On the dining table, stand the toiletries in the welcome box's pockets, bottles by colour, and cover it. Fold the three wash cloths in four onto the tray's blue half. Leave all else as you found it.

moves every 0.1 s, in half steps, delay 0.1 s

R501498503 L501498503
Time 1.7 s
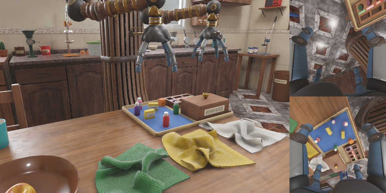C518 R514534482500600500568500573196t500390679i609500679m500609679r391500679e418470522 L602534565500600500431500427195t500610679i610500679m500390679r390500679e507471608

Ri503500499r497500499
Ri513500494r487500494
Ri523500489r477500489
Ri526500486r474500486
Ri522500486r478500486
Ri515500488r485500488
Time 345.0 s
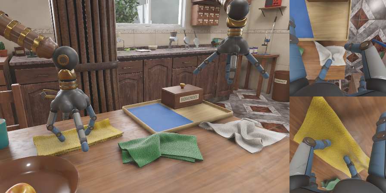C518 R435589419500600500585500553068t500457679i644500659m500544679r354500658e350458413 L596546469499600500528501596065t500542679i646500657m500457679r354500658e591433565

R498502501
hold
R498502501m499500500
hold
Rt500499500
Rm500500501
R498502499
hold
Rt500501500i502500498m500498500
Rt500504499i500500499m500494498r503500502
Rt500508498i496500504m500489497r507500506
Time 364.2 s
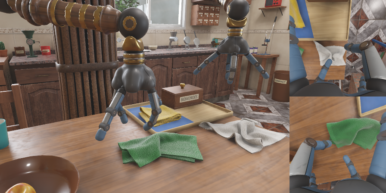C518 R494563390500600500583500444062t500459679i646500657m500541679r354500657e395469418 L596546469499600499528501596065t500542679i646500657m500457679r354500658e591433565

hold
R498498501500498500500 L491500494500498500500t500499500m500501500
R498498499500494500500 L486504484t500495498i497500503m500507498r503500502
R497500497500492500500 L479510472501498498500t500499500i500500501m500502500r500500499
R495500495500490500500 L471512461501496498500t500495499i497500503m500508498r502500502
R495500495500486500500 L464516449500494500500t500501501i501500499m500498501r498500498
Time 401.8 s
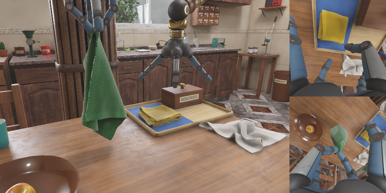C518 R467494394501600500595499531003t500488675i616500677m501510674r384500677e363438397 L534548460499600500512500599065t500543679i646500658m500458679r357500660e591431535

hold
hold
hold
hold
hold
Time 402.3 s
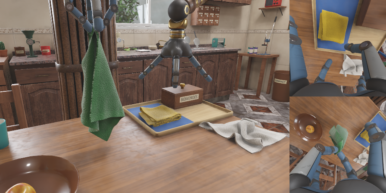C518 R467494394501600500595499531003t500488675i616500677m501510674r384500677e363438397 L534548460499600500512500599065t500543679i646500658m500458679r357500660e591431535

hold
hold
hold
hold
hold
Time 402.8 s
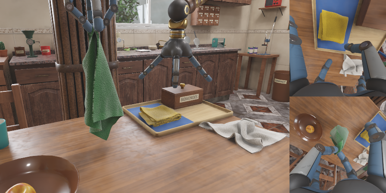C518 R467494394501600500595499531003t500488675i616500677m501510674r384500677e363438397 L534548460499600500512500599065t500543679i646500658m500458679r357500660e591431535

hold
hold
hold
hold
hold
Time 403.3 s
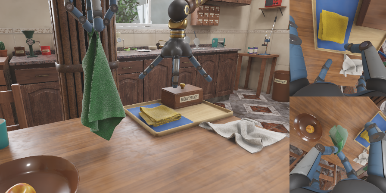C518 R467494394501600500595499531003t500488675i616500677m501510674r384500677e363438397 L534548460499600500512500599065t500543679i646500658m500458679r357500660e591431535

hold
hold
hold
hold
hold
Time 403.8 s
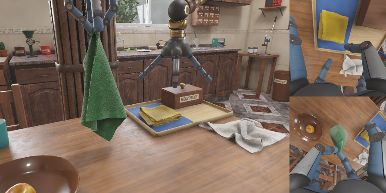C518 R467494394501600500595499531003t500488675i616500677m501510674r384500677e363438397 L534548460499600500512500599065t500543679i646500658m500458679r357500660e591431535

hold
R499498502
R504498499500496500500
R511498497500492500500
R520500493500488500500
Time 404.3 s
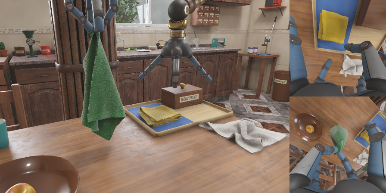C518 R468494394501600500595499532003t500488675i616500677m501510674r384500677e364438396 L534548460499600500512500599065t500543679i646500658m500458679r357500660e591431535

R527500491500482500500
R537500487500476500500
R543500487500474500500e546474483
R543500485500472500500
R543500485498472499500
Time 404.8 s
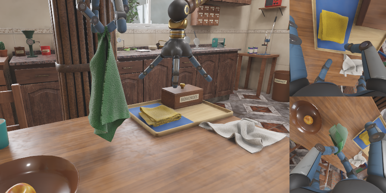C518 R478494390500600501586500551003t500488675i616500677m500510674r384500677e375432392 L534548460500600500512500599065t500543679i646500658m500458679r357500660e591431535

R543500485498472499500
R543500485500472500500
R543500485501472498500
R543502485499472498500
R541506486498474499500
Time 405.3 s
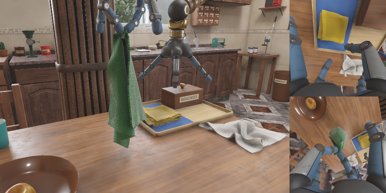C518 R490495385499600501571500571003t500488675i616500677m499510674r384500677e385429391 L534548460499600500512500599065t500543679i646500658m500458679r357500660e591431535

R536512489498476499500
R520520495499484498500
R503528503499492498500
R492532508498496499500e501512504
R487532509500496500500e497510503
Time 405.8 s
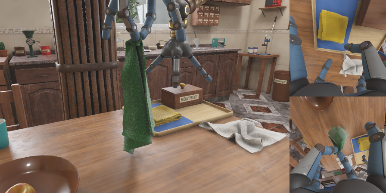C518 R498500383499600500556500583003t500488675i616500677m499510674r384500677e393428391 L534548460499600500512500599065t500543679i646500658m500458679r357500660e591431535

R485530510501496498500
R484530512
R482530514500498500500
R479532517
R476532520
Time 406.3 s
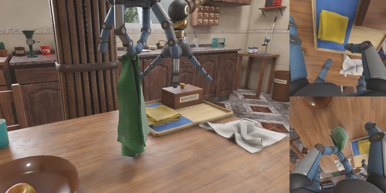C518 R494509386500600500554500584003t500488675i616500677m499510674r384500677e390433392 L534548460499600500512500599065t500543679i646500658m500458679r357500660e591431535

R472530519
R473530518
R472530519
R472530519
R472530521e481512507
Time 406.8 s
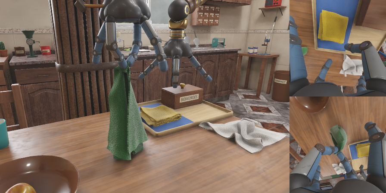C518 R487519391500600500554500584003t500488675i616500677m499510674r384500677e382440395 L534548460499600500512500599065t500543679i646500658m500458679r357500660e591431535

R472530519
R474530520
R473530522
R472530519
R472528519
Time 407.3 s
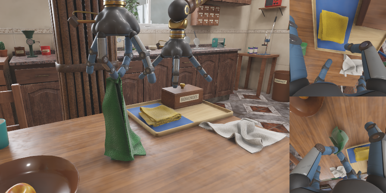C518 R481527396500600500553500585003t500488675i616500677m499510674r384500677e377443398 L534548460499600500512500599065t500543679i646500658m500458679r357500660e591431535

R472528521
R472526521
R469526523500502500500
R469526523500504500500
R469526523
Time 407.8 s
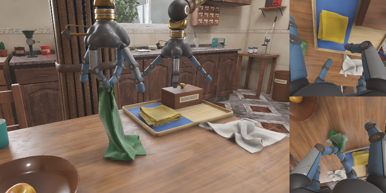C518 R473535402500600500554500584003t500488675i616500677m499510674r384500677e370448401 L534548460499600500512500599065t500543679i646500658m500458679r357500660e591431535

R469524523500504500500
R469524523
R469524525500502500500
R471524523500504500500
R469524523
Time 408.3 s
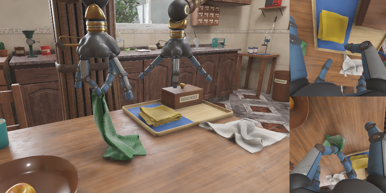C518 R465543408500600500557500582003t500488675i616500677m499510674r384500677e362453406 L534548460499600500512500599065t500543679i646500658m500458679r357500660e591431535

R469524523499502502500e481506509
R469524525502504501500e481508509
R471524523
R471524523500502500500
R469524525499504502500
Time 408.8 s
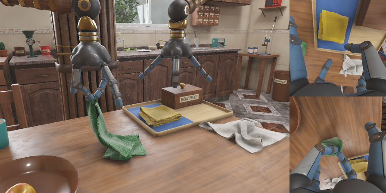C518 R457550414500600501559500581003t500488675i616500677m499510674r384500677e356455410 L534548460499600500512500599065t500543679i646500658m500458679r357500660e591431535

R467524524
R469522523500502500500
R469520523500504500500
R471518523500504500500
R471516523500504500500
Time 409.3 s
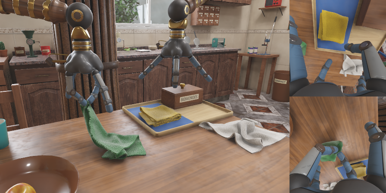C518 R449556420499600500562500579003t500488675i616500677m499510674r384500677e349458414 L534548460499600500512500599065t500543679i646500658m500458679r357500660e591431535

R469516523500504500500
R469516525
R469514523500504500500
R469514523
R469514525500504500500
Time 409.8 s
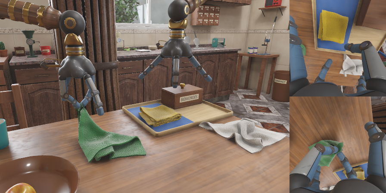C518 R441561426500600500565500576003t500488675i616500677m499510674r384500677e342459419 L534548460499600500512500599065t500543679i646500658m500458679r357500660e591431535

R470514525500504500500
R471514523500504500500
R469514523
R469514523502504501500
R474514520
